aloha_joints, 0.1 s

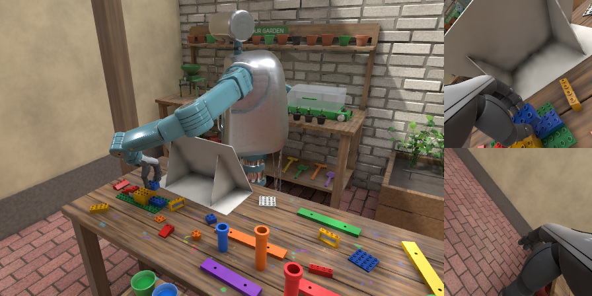R joints -49 19 92 120 86 -84 -28, 98 -581 217, 0 0 -100, 97 -26 0, 96, tips 15 -12 123, 21 106 124, 4 106 125. L joints 76 71 -91 85 122 -75 -108, 390 382 100, 1 0 -100, 36 93 0, 25, tips 15 -26 124, 24 -66 125, 6 -66 125. Torso joints 292. Base. Camera 34 1312 654, 8 -91 -40, -100 -8 -2
[1.328, 1.237, -1.589, 1.490, 2.138, -1.315, -1.890, 0.26, 0.015, -0.026, 0.124, 0.024, -0.066, 0.125, 0.006, -0.066, 0.125, -0.857, 0.326, 1.606, 2.103, 1.504, -1.458, -0.494, 1.00, 0.015, -0.012, 0.123, 0.021, 0.106, 0.124, 0.004, 0.106, 0.125, 0.292, 0.000, 0.000, 0.000]

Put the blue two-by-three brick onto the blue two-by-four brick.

[1.302, 1.199, -1.596, 1.457, 2.111, -1.342, -1.973, 0.11, 0.019, -0.063, 0.108, 0.021, -0.047, 0.118, 0.005, -0.047, 0.117, -0.857, 0.326, 1.606, 2.103, 1.504, -1.458, -0.494, 1.00, 0.015, -0.012, 0.123, 0.021, 0.106, 0.124, 0.004, 0.106, 0.125, 0.292, 0.000, 0.000, 0.000]
